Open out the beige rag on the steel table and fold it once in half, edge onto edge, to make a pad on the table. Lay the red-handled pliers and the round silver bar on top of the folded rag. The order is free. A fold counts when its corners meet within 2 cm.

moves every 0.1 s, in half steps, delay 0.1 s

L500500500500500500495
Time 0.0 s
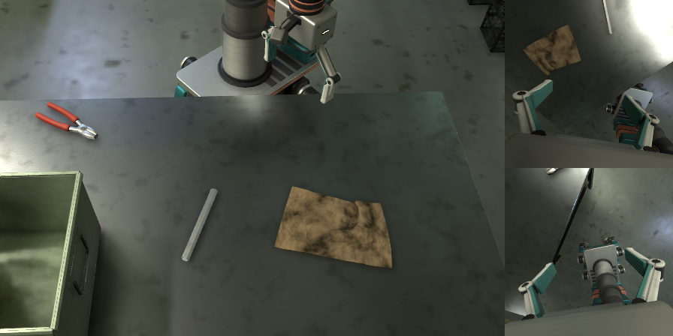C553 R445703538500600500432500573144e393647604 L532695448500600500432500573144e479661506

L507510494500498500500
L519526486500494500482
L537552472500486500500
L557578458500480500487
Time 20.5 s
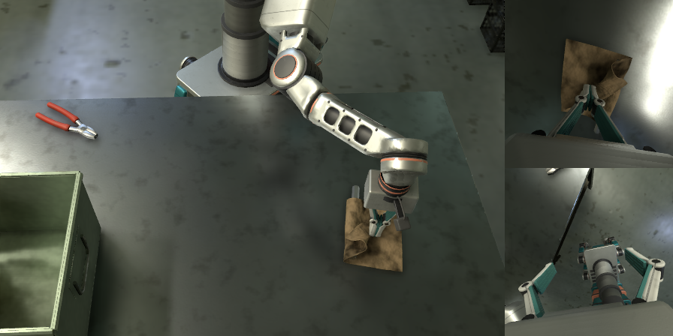C553 R445703538500600500432500573144e393647604 L581767404501600500401501514000e535718473

L502470501
L503462508496498500500
L502464518489496500500
L500478532476492501500
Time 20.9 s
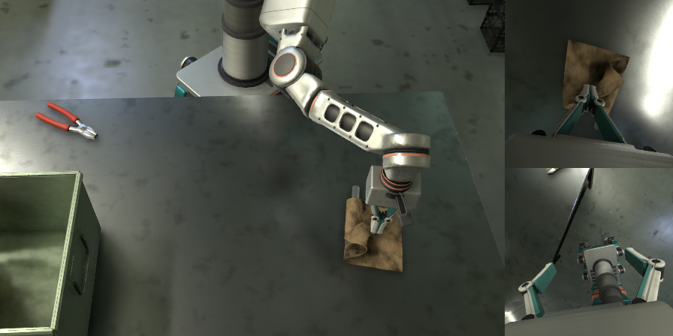C553 R445703538500600500432500573144e393647604 L581763404501600499401501514000e534716473

L497488546463488500500
L495496556458486498500
L495498561456486498500
L497498551462486498500
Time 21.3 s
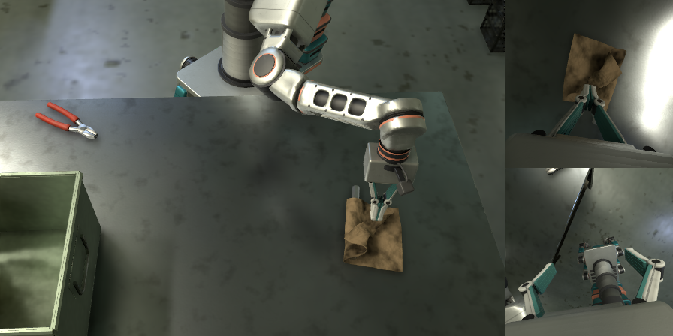C553 R445703538500600500432500573144e394647604 L580760411501598479400503507000e521724479

L500500539472490500500
L500500522485494500500
L501500509494498500500
hold
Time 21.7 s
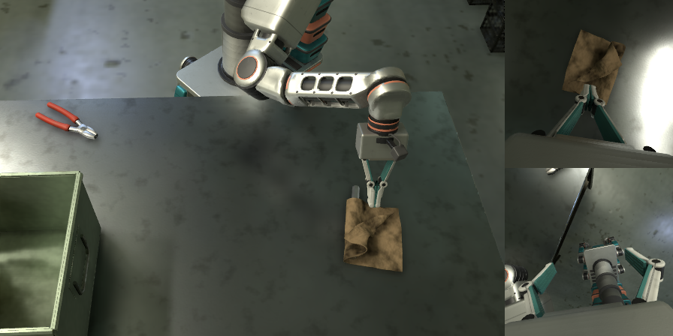C553 R445703538500600500432500573144e393647604 L580760419504592460400504500000e514734489

L500500500
hold
hold
L500502500506496502500
L499506502514490503500
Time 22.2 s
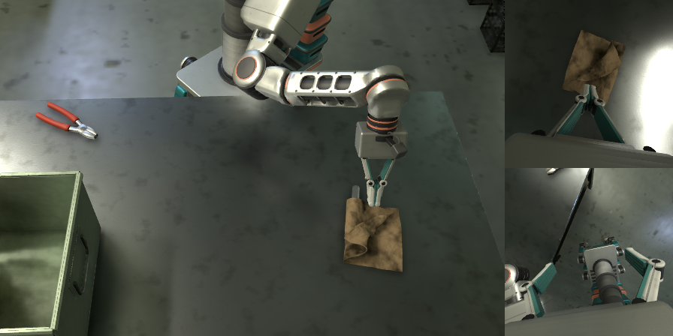C553 R445703538500600500432500573144e393647604 L580760419504591459400504500000e513734489

L497510501528480507500
L497516501537472510500
L497516501541468510500
L497516503541468510500
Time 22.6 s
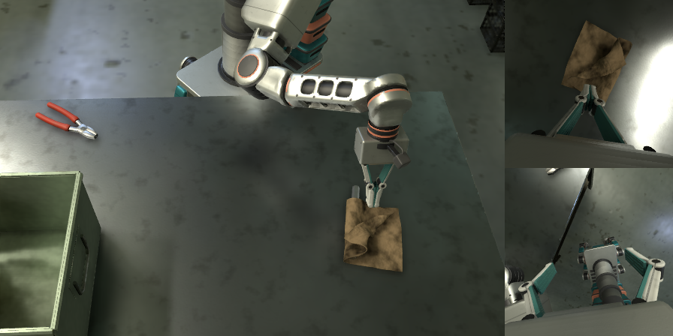C553 R445703538500600500432500573144e393647604 L580762420504596473401501490000e515729485

L497518501533474509500
L499524497524482505500
L501524487514490503500
L502520473509494504500
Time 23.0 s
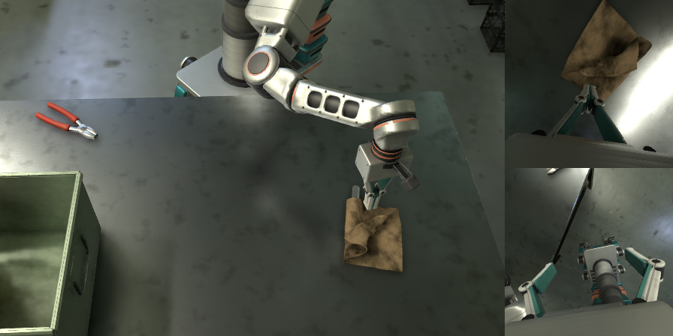C553 R445703538500600500432500573144e393647604 L579765420501600495404500473000e520723479

L505510461
L506504453504500501508
L507500449502498501500
L511500446500496500510
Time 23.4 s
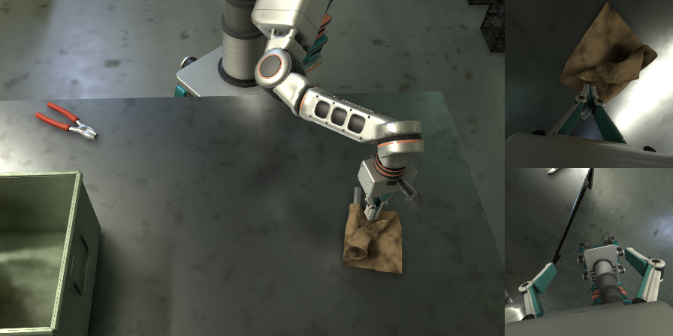C553 R445703538500600500432500573144e393647604 L580768414500600501404500471000e527721476

L512500449
L511500455498496499500
L507498471
L501498486497498501500
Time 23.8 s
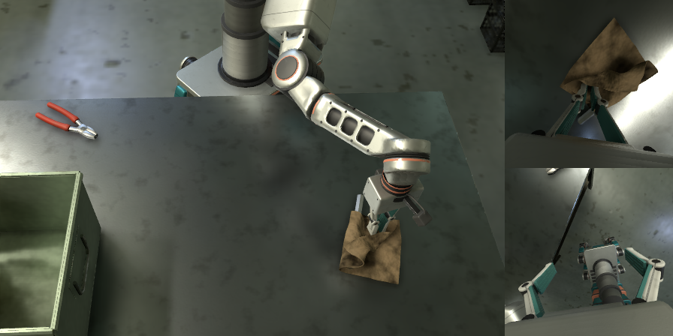C553 R445703538500600500432500573144e393647604 L582768405500600502405501469010e537719473

hold
hold
hold
L505494493498504499500
